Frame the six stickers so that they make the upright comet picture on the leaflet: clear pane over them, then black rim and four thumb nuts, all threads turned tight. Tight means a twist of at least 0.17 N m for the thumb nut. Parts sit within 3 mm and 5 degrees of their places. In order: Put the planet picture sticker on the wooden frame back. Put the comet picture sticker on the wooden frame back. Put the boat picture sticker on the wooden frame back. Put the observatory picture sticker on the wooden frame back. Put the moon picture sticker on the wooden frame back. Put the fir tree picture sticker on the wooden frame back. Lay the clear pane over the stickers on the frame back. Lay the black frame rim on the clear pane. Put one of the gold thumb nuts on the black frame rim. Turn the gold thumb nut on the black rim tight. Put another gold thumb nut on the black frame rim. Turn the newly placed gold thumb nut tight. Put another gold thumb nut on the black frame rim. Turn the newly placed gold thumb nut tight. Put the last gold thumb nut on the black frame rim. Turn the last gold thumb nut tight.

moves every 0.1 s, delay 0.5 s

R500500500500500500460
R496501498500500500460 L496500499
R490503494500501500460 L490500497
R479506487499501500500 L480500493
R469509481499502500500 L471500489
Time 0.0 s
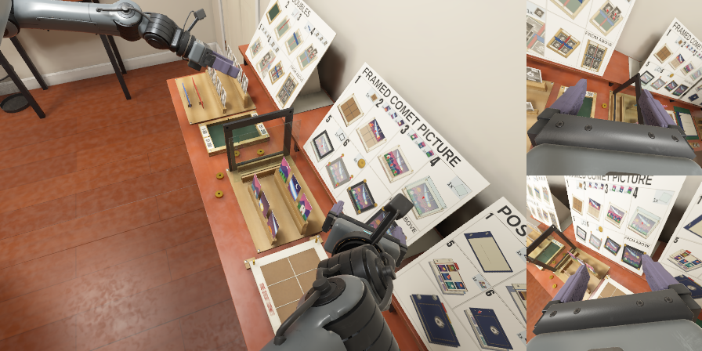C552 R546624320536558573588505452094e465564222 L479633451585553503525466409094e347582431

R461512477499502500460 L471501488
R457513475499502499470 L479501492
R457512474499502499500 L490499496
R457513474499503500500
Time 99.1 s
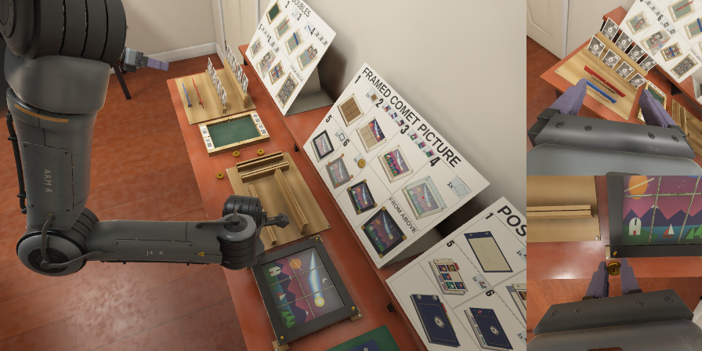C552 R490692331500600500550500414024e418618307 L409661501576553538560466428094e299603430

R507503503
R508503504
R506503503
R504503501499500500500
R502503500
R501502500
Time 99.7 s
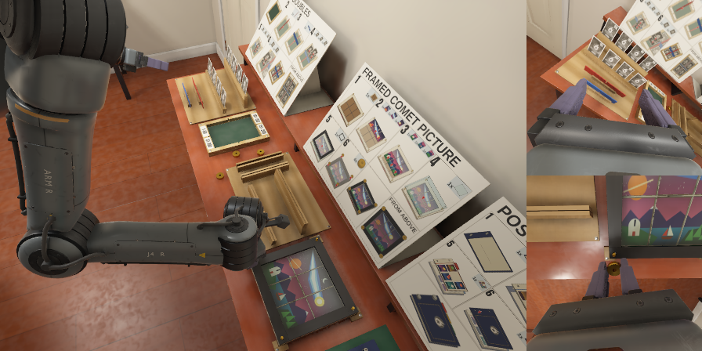C552 R491692331500600500550500414024e420618307 L409661501576553538560466428094e299603430

R500502500
R500503500
R500503500
R500502500
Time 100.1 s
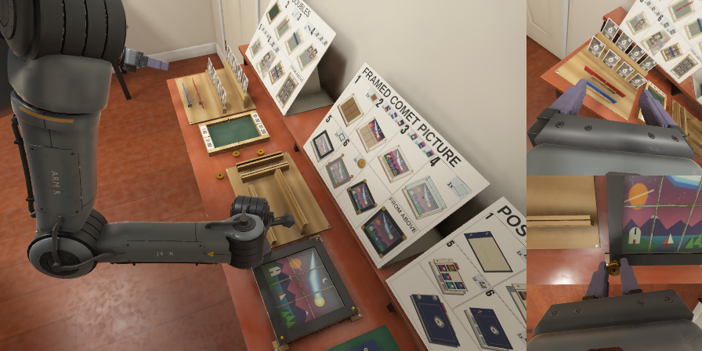C552 R493694332500600500550500414024e422619307 L409661501576553538560466428094e299603430

R500502501
hold
hold
hold
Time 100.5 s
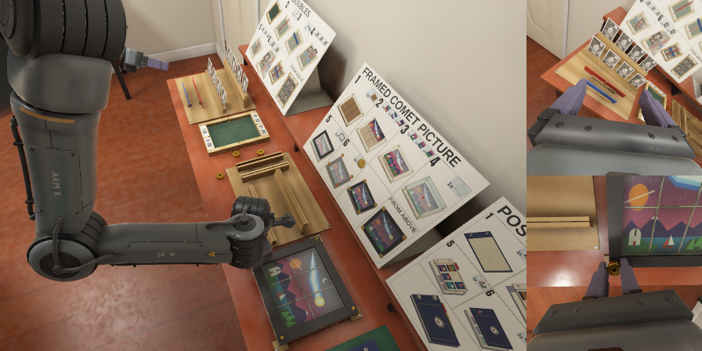C552 R493695332500600499550500414024e422618305 L409661501576553538560466428094e299603430

R500502500
R500503500500503500500
R500502500501519500500e491504517
R500501500501533500510
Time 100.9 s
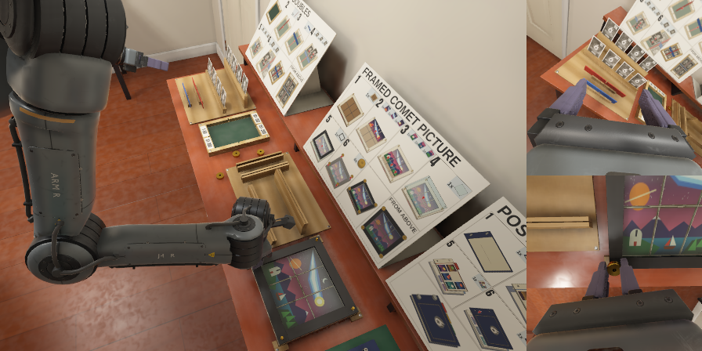C552 R493696333500600500550500414024e422618305 L409661501576553538560466428094e299603430

R500501500500526500507
hold
R500501501500502500500
hold
hold
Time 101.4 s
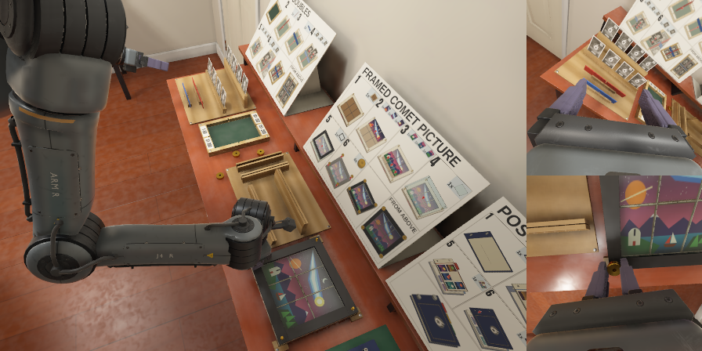C552 R493696332500600500533500405024e419619311 L409661501576553538560466428094e299603430

hold
hold
hold
R499499500500492500500
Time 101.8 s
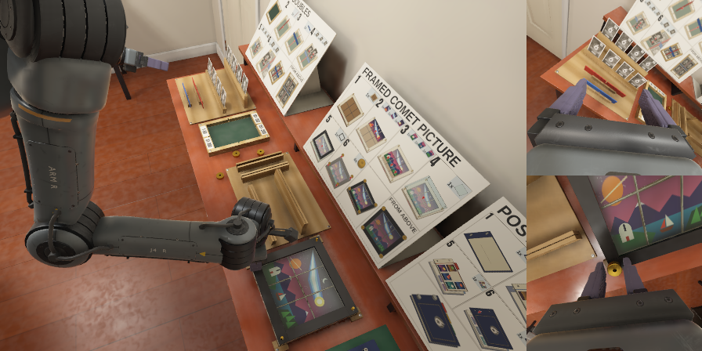C552 R493697333500600500517500401031e418619312 L409661501576553538560466428094e299603430

R499499499500483500500e505498490
R500499499500471500500
R500500500500459500500e518492467
R501500499500454500500
R500500500500454500500e523487464
R499500500500454500500
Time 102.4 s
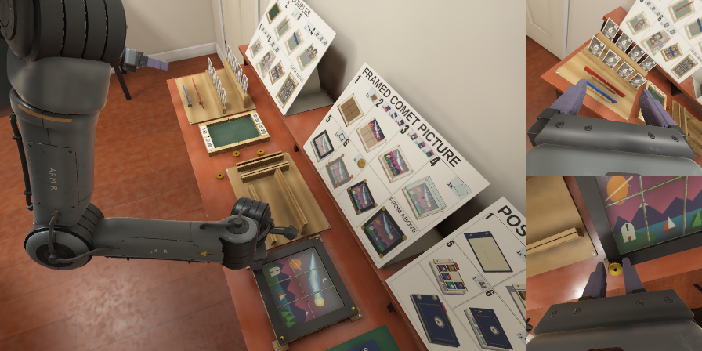C552 R493696332500600500530500404031e419619310 L409661501576553538560466428094e299603430

R499500500501455501500e524485471
R500500499501462501500
R500500501500469500500
R500500501500472500486e529483476
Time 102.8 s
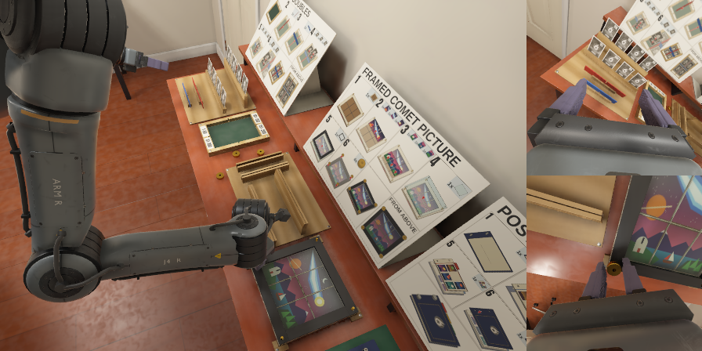C552 R493696332500600499583499444031e428614294 L409661501576553538560466428094e299603430

R501500500501481500500e530483478
R501499499500492500500e519488487
hold
hold
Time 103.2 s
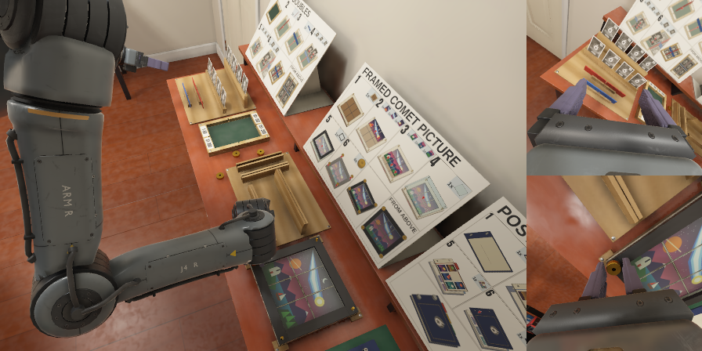C552 R493696332500600499600500500031e438608283 L409661501576553538560466428094e299603430

hold
R500499500500500500492
hold
hold
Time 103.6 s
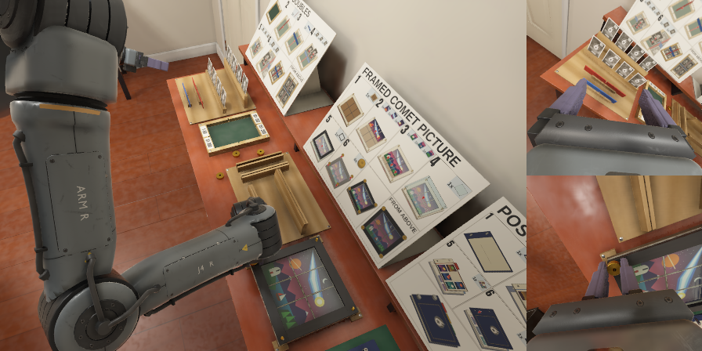C552 R493696332500600499598500518024e447603276 L409661501576553538560466428094e299603430

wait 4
R500498500501523500500e508495494
R500498500501545500500e501499498
R500499499500551500500
R500500500500552500500e471517520
R500499500500552500500
R500499500500552500500e469519528
R500499500499552500500
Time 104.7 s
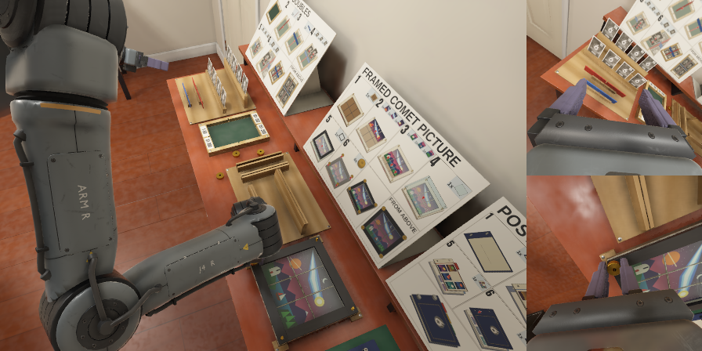C552 R493696333500600500600500504024e448602275 L409661501576553538560466428094e299603430

R500499500499552500500e472517535
R500499500500552500500
R500500500500548500510e476513538
R500500500500530500507
